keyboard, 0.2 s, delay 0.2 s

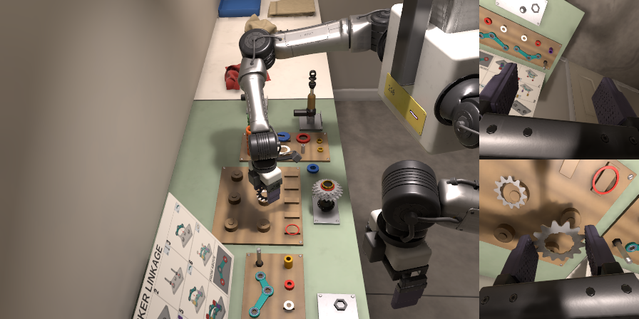R 23 912 937, 4 100 2, 54 0 -84, 60. L 203 607 424, 0 100 0, 19 0 -98, 94. Base. Camera 1040, -4 64 77, 100 6 0

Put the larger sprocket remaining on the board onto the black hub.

R> d44 r3 w9 e1 x11
